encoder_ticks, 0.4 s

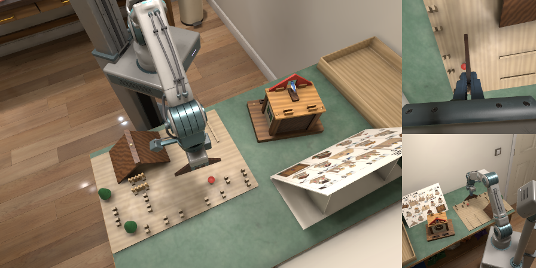R joints 50 30 3 95 -1 55 -88, 424 -388 183, 2 1 -100, -66 75 -1, 6. Torso joints 555. Base. Camera 583 -628 841, -24 43 -87, 92 39 -6
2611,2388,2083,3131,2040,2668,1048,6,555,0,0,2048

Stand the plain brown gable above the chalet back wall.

2470,2358,2096,3123,2043,2701,1245,0,555,0,0,2048
